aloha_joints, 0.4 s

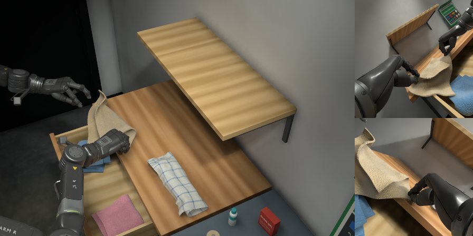R joints 65 31 -79 106 -4 -56 74, 586 -9 796, 51 19 -84, 79 29 55, 0, tips 15 45 123, 24 48 125, 7 49 125, -10 43 56, -22 42 51. L joints 36 74 -47 125 -2 -16 72, 504 213 853, 56 -34 -75, -64 39 -66, 12, tips 12 -44 124, 24 -49 125, 6 -93 125, -10 -40 66, -21 -39 60. Torso joints 190. Base. Camera 348 -911 1771, 32 66 -68, 89 -45 -1
[0.627, 1.293, -0.818, 2.181, -0.030, -0.274, 1.248, 0.12, 0.012, -0.044, 0.124, 0.024, -0.049, 0.125, 0.006, -0.093, 0.125, -0.010, -0.040, 0.066, -0.021, -0.039, 0.060, 1.141, 0.534, -1.372, 1.855, -0.065, -0.971, 1.286, 0.00, 0.015, 0.045, 0.123, 0.024, 0.048, 0.125, 0.007, 0.049, 0.125, -0.010, 0.043, 0.056, -0.022, 0.042, 0.051, 0.190, 0.000, 0.000, 0.000]

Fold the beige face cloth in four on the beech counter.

[0.825, 1.187, -0.942, 2.192, 0.132, -0.496, 1.122, 0.10, 0.015, -0.043, 0.125, 0.024, -0.050, 0.126, 0.006, -0.085, 0.125, -0.010, -0.040, 0.066, -0.021, -0.039, 0.060, 1.138, 0.533, -1.374, 1.850, -0.066, -0.968, 1.287, 0.01, 0.017, 0.061, 0.115, 0.020, 0.037, 0.119, 0.005, 0.039, 0.119, -0.010, 0.043, 0.056, -0.022, 0.042, 0.052, 0.189, 0.000, 0.000, 0.000]
